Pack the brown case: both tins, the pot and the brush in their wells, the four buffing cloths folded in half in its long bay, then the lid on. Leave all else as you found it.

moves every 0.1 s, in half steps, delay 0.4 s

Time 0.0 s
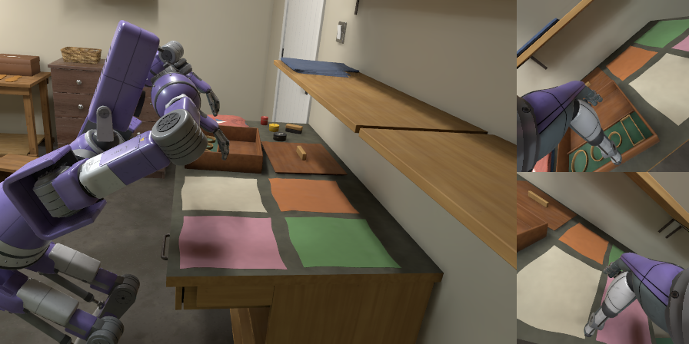C522 R473600539500600500600500502096t515488623i521606624m504606625r487607622e468567467 L458592621500600500400500498096t515512623i521394624m504394625r487393622e380590641

hold
R500496500 L500496500
R498484500e499490502 L498484500e491478496
R498470500e497478503 L498470499e483458496
R498456499500500498500e494466501 L496458499e485448497
R498448499e492460500 L498448500500500498500e494448499
R498450500e490460500 L500450502e496450501
R500458502e491462498 L502458500e496454501
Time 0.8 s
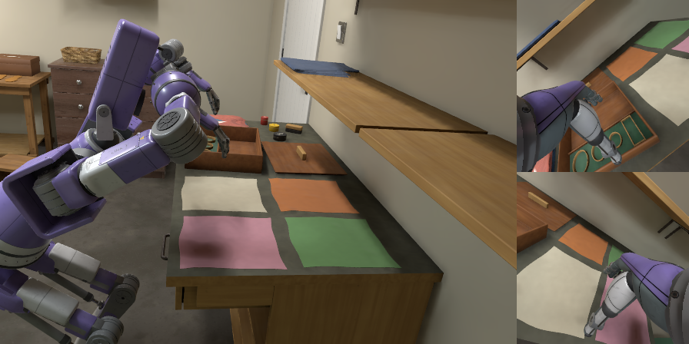C522 R473599539500600500600500502096t515488623i521606624m504606625r487607622e467566467 L458590621500600500400500498096t515512623i521394624m504394625r487393622e380589641

R502462500e493464497 L500460500e498456500
R502462500e493464497 L500460500e498458500
R500462500e493464497 L500462500e498458500
R500464500e493464497 L500466500e498460500
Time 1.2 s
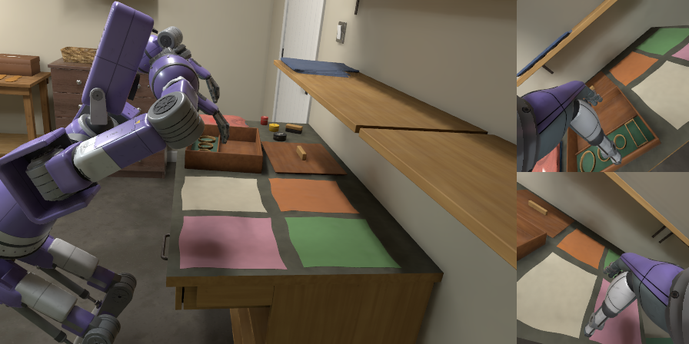C522 R472587539501600500600499502096t515488623i521606624m504606625r487607622e465557467 L458579621501600500400501498096t515512623i521394624m504394625r487393622e378577641

R500462500e493464497 L502462500e500458502
R500460500e493462497 L502458500e500456502
R502458500e493460497 L502458500e500456502
R502458500e493460497 L502458500e502456501
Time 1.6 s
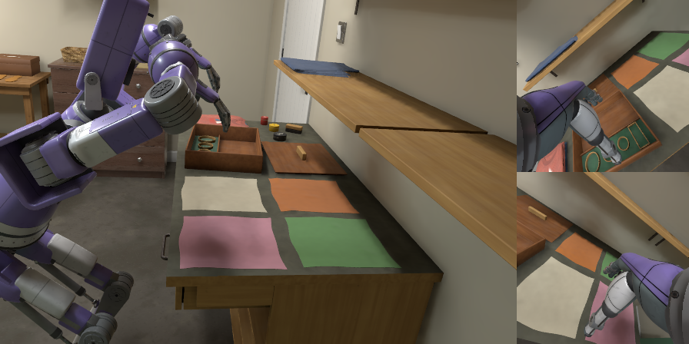C522 R473579539501600500600499502096t515488623i521606624m504606625r487607622e464549467 L458570621501600500400501498096t515512623i521394624m504394625r487393622e377568641

R502464500e496464499 L502464500e500458502
R502474501500500502500e498470499 L502474501500500502500e499466502
Re500484498 L502486501
hold
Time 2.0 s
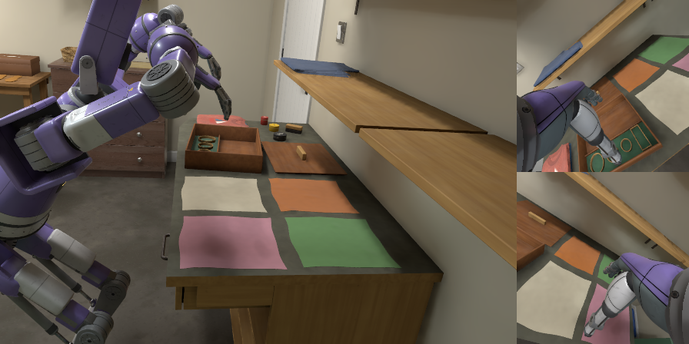C522 R473570539501600500600499502096t515488623i521606624m504606625r487607622e462541467 L458561620501600500400501498096t515512623i521394624m504394625r487393622e377559641

R500500500
hold
hold
hold
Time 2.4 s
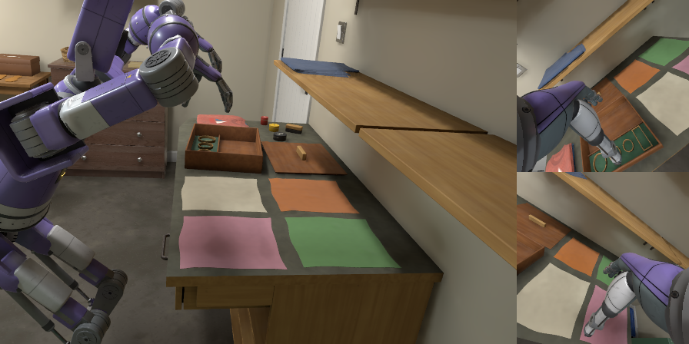C522 R473565539500600500600500502096t515488623i521606624m504606625r487607622e462535466 L458557621500600500400500498096t515512623i521394624m504394625r487393622e377552641

B500501500
B500503500
L500500500 B499506500
B499509500
B498512500
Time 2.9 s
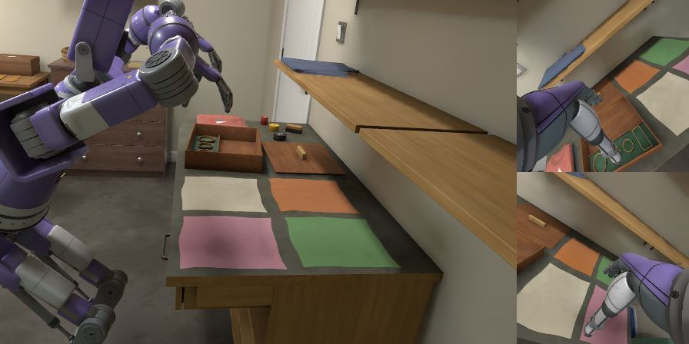C522 R473565539500600500600500502096t515488623i521606624m504606625r487607622e462535466 L458557621500600500400500498096t515512623i521394624m504394625r487393622e377552641

B498514500
B498516500
B498519500
B497522500
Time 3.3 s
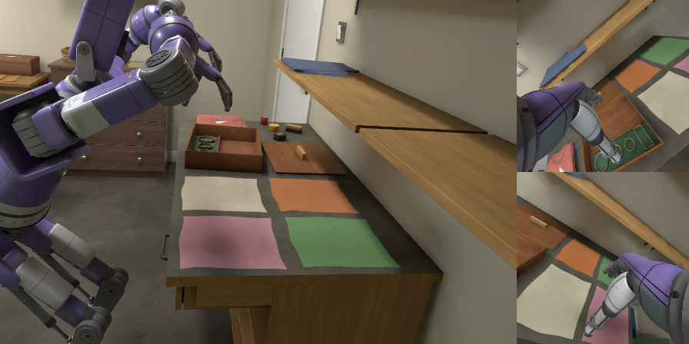C522 R473565542500600500600500502096t515488623i521606624m504606625r487607622e461535469 L458557623500600500400500498096t515512623i521394624m504394625r487393622e377552644

B497524500
B496526500
B496528500
B496530500
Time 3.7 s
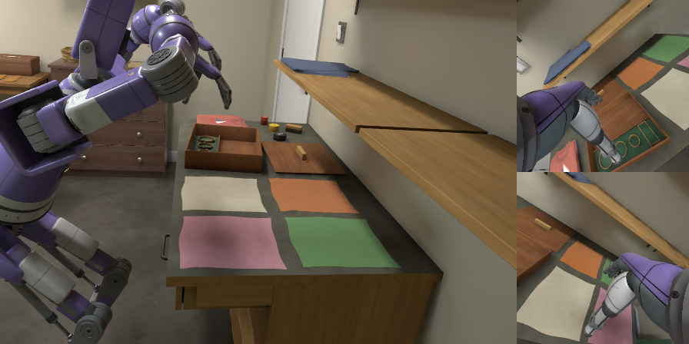C522 R472565549500600500600500502096t515488623i521606624m504606625r487607622e460535475 L457557631500600500400500498096t515512623i521394624m504394625r487393622e376552651

B496532500
B496534499
B496536499
B495536500
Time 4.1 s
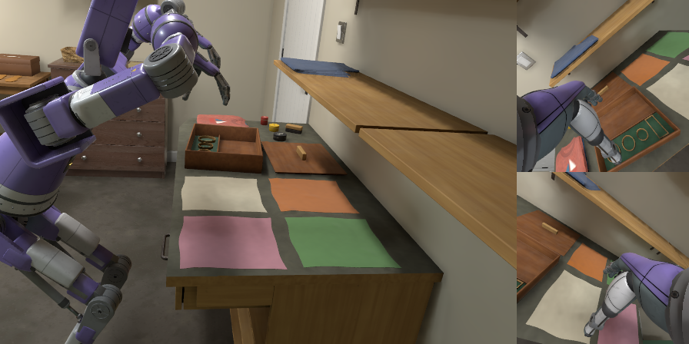C522 R470565559500600500600500502096t515488623i521606624m504606625r487607622e459535487 L455557641500600500400500498096t515512623i521394624m504394625r487393622e374552662

B495537500
B495539500
B495539500
B495539500
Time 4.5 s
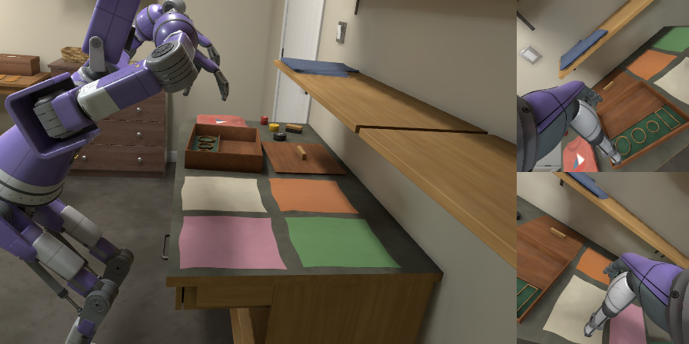C522 R468565576500600500600500502096t515488623i521606624m504606625r487607622e457535501 L453557657500600500400500498096t515512623i521394624m504394625r487393622e372552676

B494540500
B494541500
B495540500
B495540500
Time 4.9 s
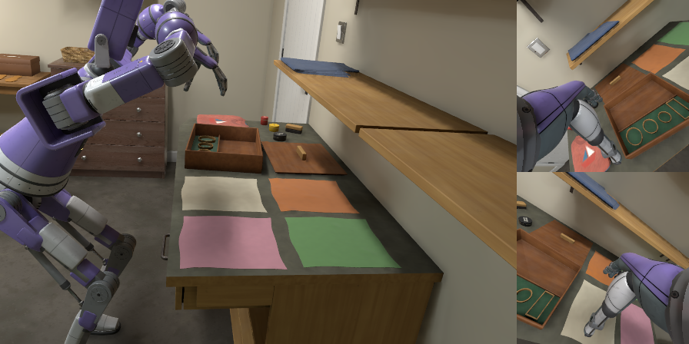C522 R466565590500600500600500502096t515488623i521606624m504606625r487607622e454535517 L451557672500600500400500498096t515512623i521394624m504394625r487393622e370552692

B495539500
B495539500
B495538499
B495537499
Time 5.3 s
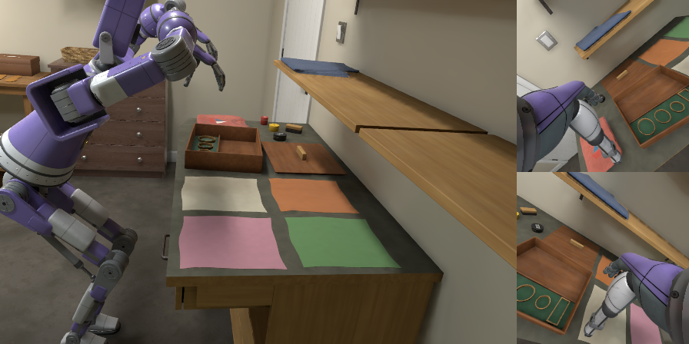C522 R463565610500600500600500502096t515488623i521606624m504606625r487607622e451535535 L448557691500600500400500498096t515512623i521394624m504394625r487393622e367552710

B495535500
B496535500
B496533500
B496532500
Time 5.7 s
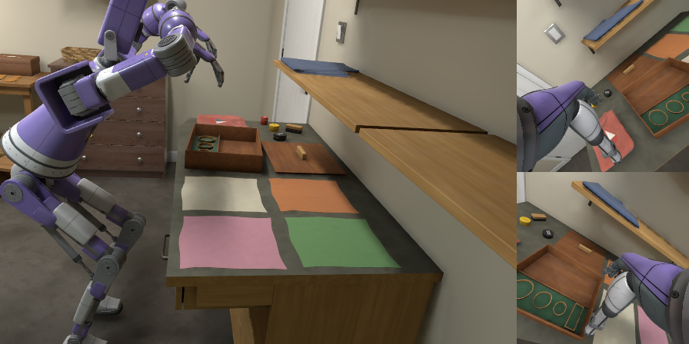C522 R461565624500600500600500502096t515488623i521606624m504606625r487607622e449535552 L446557706500600500400500498096t515512623i521394624m504394625r487393622e365552727

B496529500
B496528500
B497525500
B497523500
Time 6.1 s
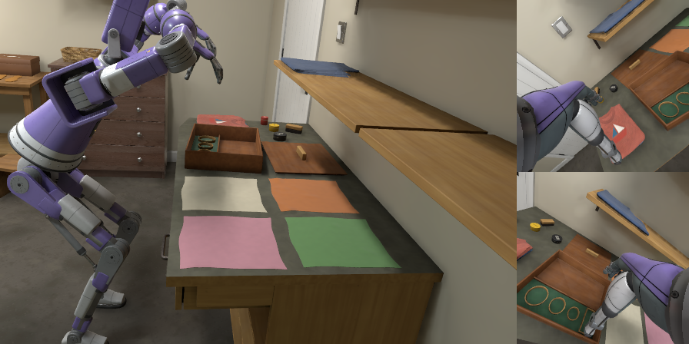C522 R458565641500600500600500502096t515488623i521606624m504606625r487607622e447535566 L444557723500600500400500499096t515512623i521394624m504394625r487393622e363552742

B497521500
B497519500
B498516500
B499513500
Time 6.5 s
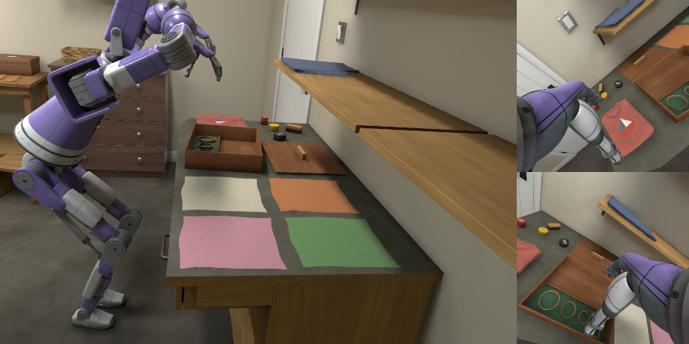C522 R457565652500600500600500502096t515488623i521606624m504606625r487607622e445535578 L442557734500600500400500499096t515512623i521394624m504394625r487393622e361552754

R501500498 B499510500
B499507500
B499505500
hold
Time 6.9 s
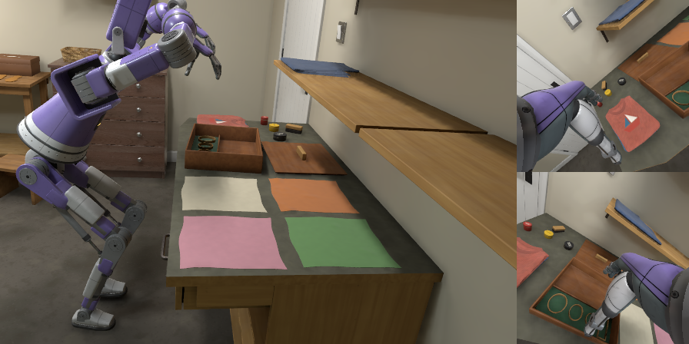C522 R455565660500600500600500502096t515488623i521606624m504606625r487607622e444535587 L441557742500600500400500499096t515512623i521394624m504394625r487393622e360552762

B499502498
B498504494
B497509489
B495513484
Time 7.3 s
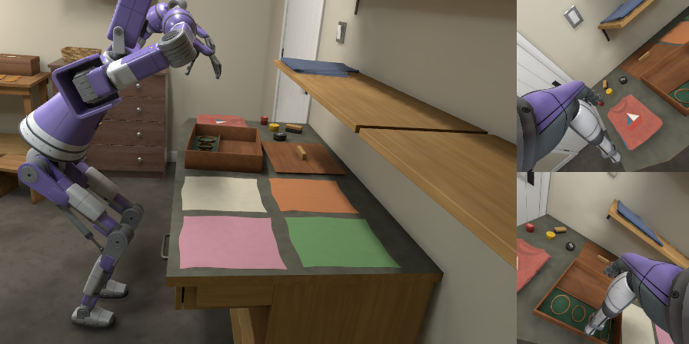C522 R455565663500600500600500502096t515488623i521606624m504606625r487607622e443535590 L440557744500600500400500499096t515512623i521394624m504394625r487393622e359552765

B494517480
B493521475
B491524471
B490527468
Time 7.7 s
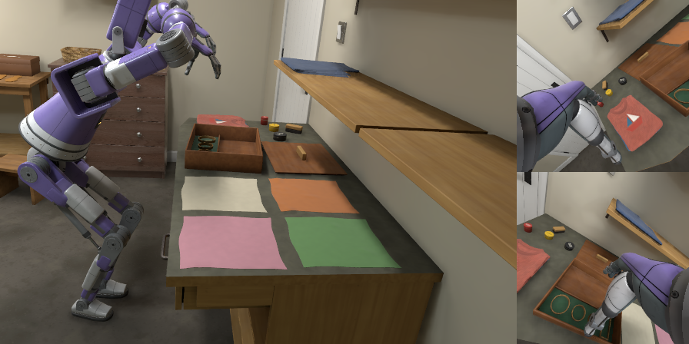C522 R454565663500600500600500499096t515488623i521606624m504606625r487607622e442535590 L442557745500600500400500501096t515512623i521394624m504394625r487393622e361552767

B490529466
B489532462
B488534459
B487536457
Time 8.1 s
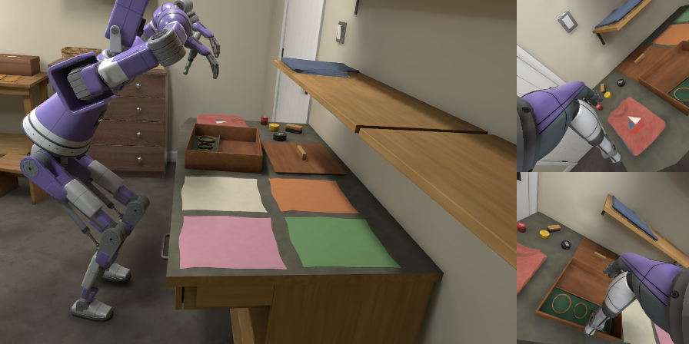C522 R452565664500600500600500491096t515488623i521606624m504606625r487607622e434535593 L446557747500600500400500509096t515512623i521394624m504394625r487393622e367552775

B487537455
B487538454
B487539453
B487540453
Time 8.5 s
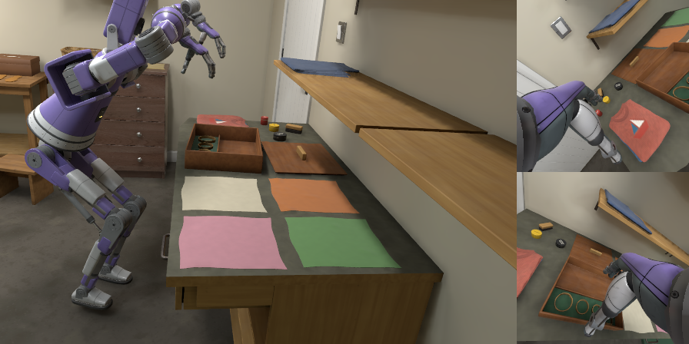C522 R449565666500600500598500480096t515488623i521606624m504606625r487607622e424535597 L453557749500600500402500520096t515512623i521394624m504394625r487393622e377552786

B486540452
B487538454
B487537455
B487537456
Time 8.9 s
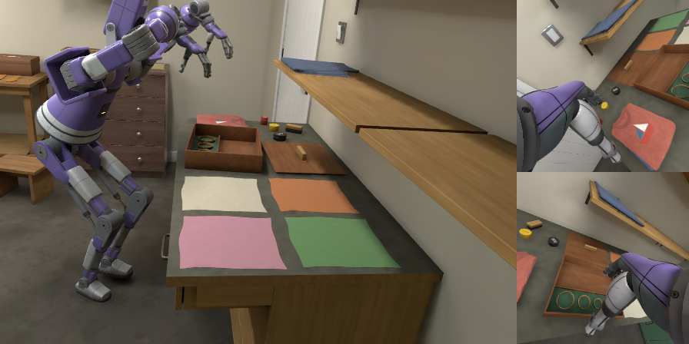C522 R447565669500600500595500468096t515488623i521606624m504606625r487607622e411535604 L460557751500600500405500532096t515512623i521394624m504394625r487393622e391552798

B488535458
B489533461
B489530464
B490527468
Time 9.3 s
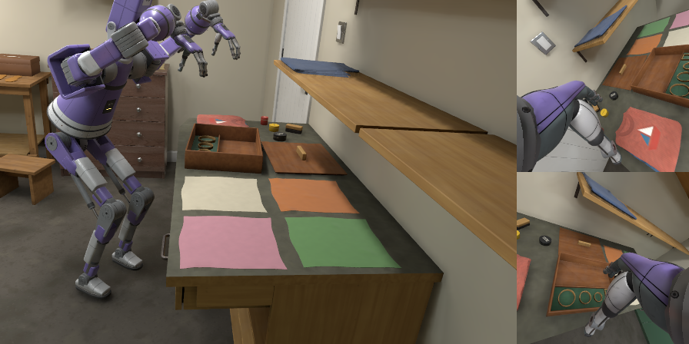C522 R444565672500600500589500454096t515488623i521606624m504606625r487607622e400535613 L470557751500600500411500546096t515512623i521394624m504394625r487393622e407552808

B491524470
B493521474
B494518478
B495514483
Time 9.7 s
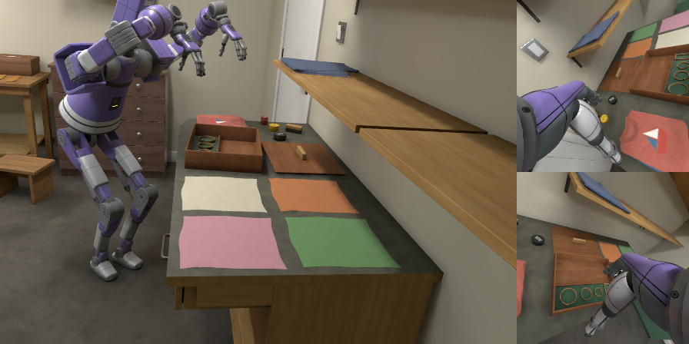C522 R442565676500600500583500444096t515488623i521606624m504606625r487607622e391535622 L477557751500600500417500556096t515512623i521394624m504394625r487393622e421552814

B496510488
B497507492
hold
hold
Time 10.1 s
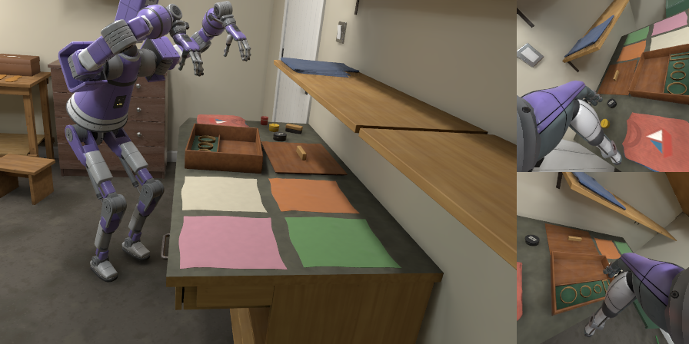C522 R441565678500600500579500438096t515488623i521606624m504606625r487607622e386535628 L481557750500600500421500562096t515512623i521394624m504394625r487393622e431552818

hold
hold
R500502502502500500500
R499506504506500501500
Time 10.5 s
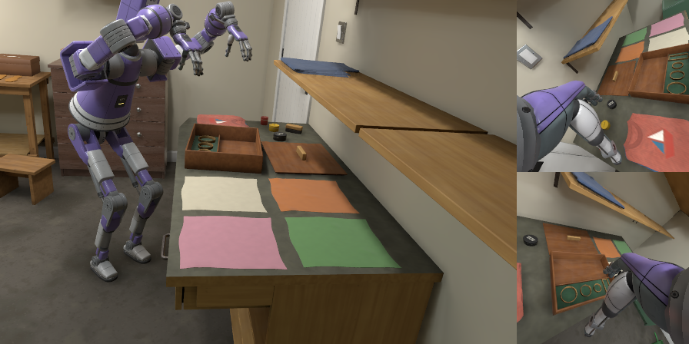C522 R441565679500600500577500436096t515488623i521606624m504606625r487607622e385535631 L483557750500600500423500564096t515512623i521394624m504394625r487393622e435552819

R495510505513502503500e494502493
R492514510522504505500e487500487
R491516514530506505500e483504481
R488520519537508508500e484514475
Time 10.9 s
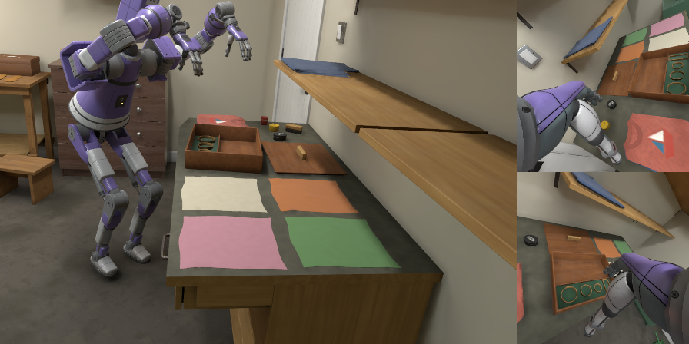C522 R441566679500600501577501436096t515488623i521606624m504606625r487607622e385535631 L482557750500600500423500564096t515512623i521394624m504394625r487393622e434552819

R483520523546510512500e479514472
R480516529553514514500e474514469
R477510532561520517500e469518466
R476502536568526519500e465520463
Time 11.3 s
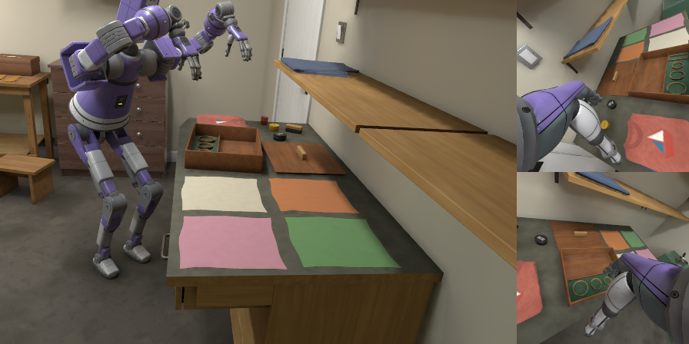C522 R439569682497598519575515435096t515488623i521606624m504606625r487607622e382536628 L482557750500600500423500564096t515512623i521394624m504394625r487393622e434552819

R476488538575532524500e460524460
R480472536583536528500e454522461
R484456528590544532500e448524461
R493438516595550539500e443530460
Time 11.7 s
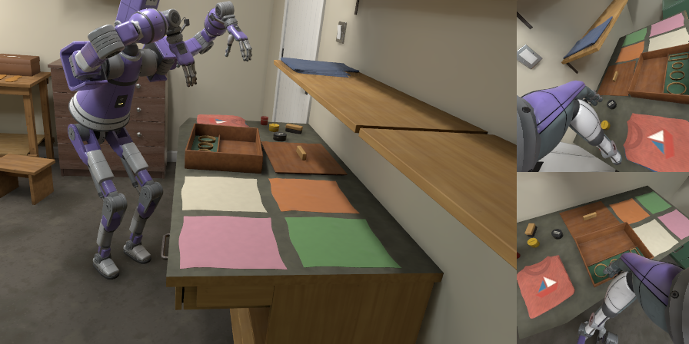C522 R434571690492581558563549440096t515488623i521606624m504606625r487607622e377539622 L482557750500600500423500564096t515512623i521394624m504394625r487393622e434552819

R506426499599554545500e444532464
R519414475602558550500e438534465
R532410445608564557500e431534467
R543416412613566564500e427538470
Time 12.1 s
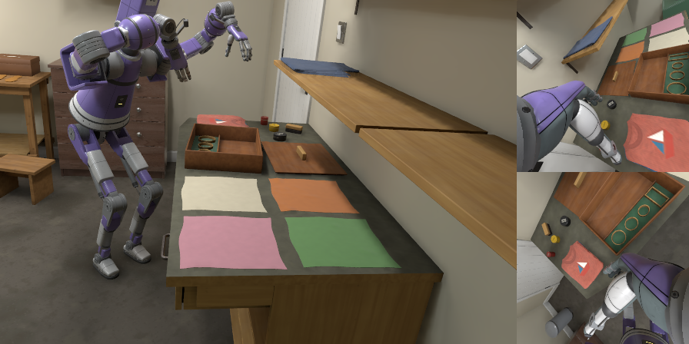C522 R431562699503531595534589470096t515488623i521606624m504606625r487607622e368544613 L482557750500600500423500564096t515512623i521394624m504394625r487393622e434552819

R550432381616566565500e424536475
R555456348621568568500e426538480
R547484323621566568500e423538485
R537514305624566566500e424536491
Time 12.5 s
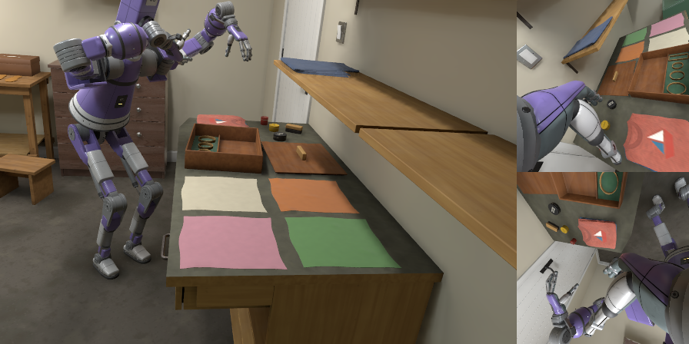C522 R437541691547468582498593538096t515488623i521606624m504606625r487607622e355551606 L482557750500600500423500564096t515512623i521394624m504394625r487393622e434552819

R521542300623568562500
R500564307620568558500
R480578324613566552500
R465582350602564542500
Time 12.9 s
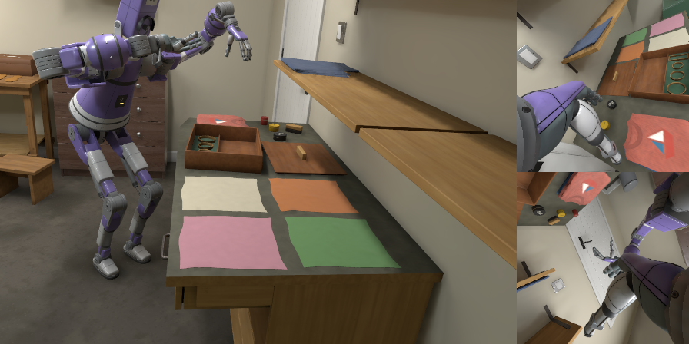C522 R450534654592462508502524597096t515488623i521606624m504606625r487607622e339558602 L482557750500600500423500564096t515512623i521394624m504394625r487393622e435552819

R455578377591560536500
R446574402582558534500e474512502
R439566422575554532500e478510503
R435560443566550528500e485512506
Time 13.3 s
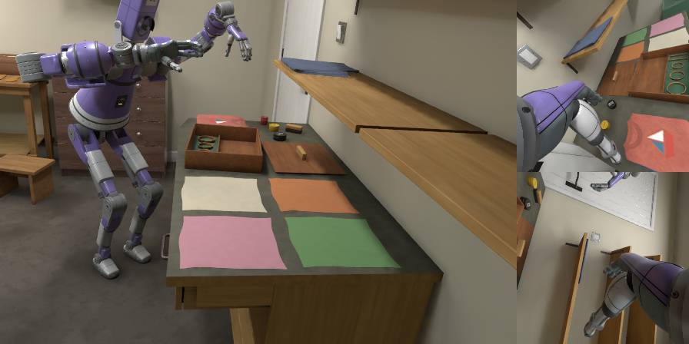C522 R448550612585522452552454572096t515488623i521606624m504606625r487607622e324563602 L482557750500600500423500564096t515512623i521394624m504394625r487393622e435552819

R435552458557548526500e488506503
R436546472551542525500e490502502
R437540484547538524500e492500502
R439536494542534523500e492500502
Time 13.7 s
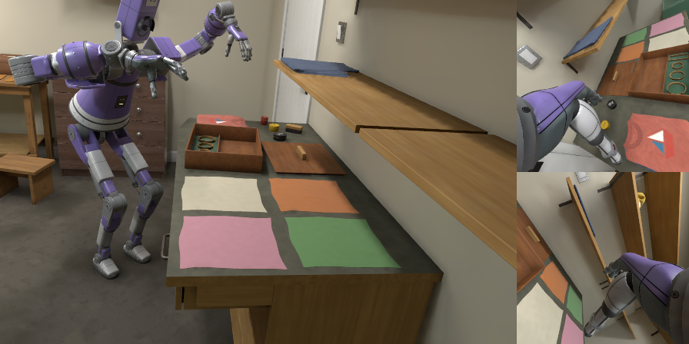C522 R435568592553570451583445510096t515488623i521606624m504606625r487607622e318566603 L482557750500600500423500564096t515512623i521394624m504394625r487393622e435552819

R440530500538532522500e499502502
R446524504532528521500e498502500
R452520505527524520500e498502500
R458516506524520517500
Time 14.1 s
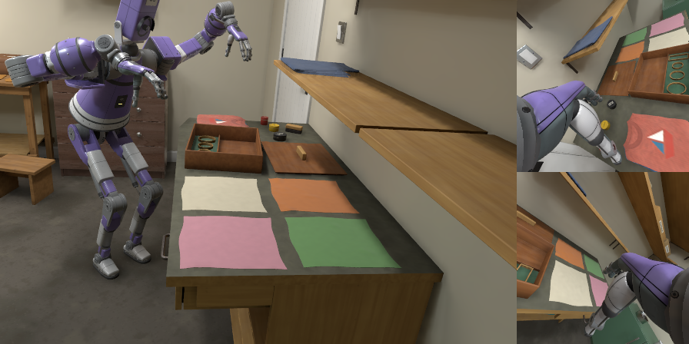C522 R420578588526592471587465466096t515488623i521606624m504606625r487607622e315567603 L482557750500600500423500564096t515512623i521394624m504394625r487393622e435552819

R465514508520516514500
R471508509513512511500
R479504507510508508500
R488502503505504505500
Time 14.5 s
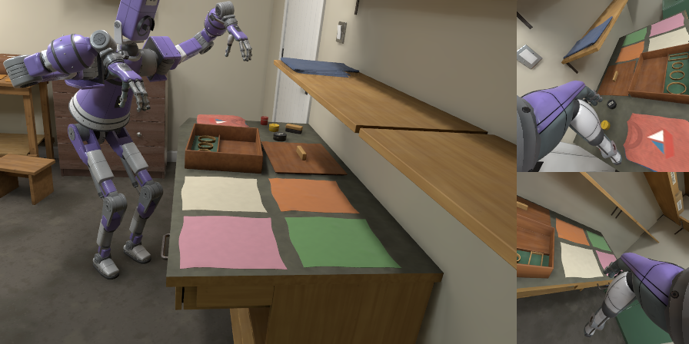C522 R408584589508599490582488444096t515488623i521606624m504606625r487607622e314567604 L482557750500600500423500564096t515512623i521394624m504394625r487393622e435552819

hold
hold
R500500500
hold
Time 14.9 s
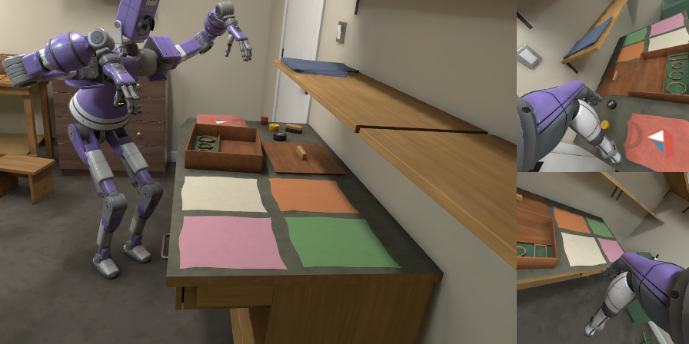C522 R402586591501600500577499437096t515488623i521606624m504606625r487607622e313567604 L482557750500600500423500564096t515512623i521394624m504394625r487393622e435552819

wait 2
Li501500500m501500500r500516501
Li502500500r500543492
Lm502500500r502562465
Li502500500r503549448
Lr503523457
hold
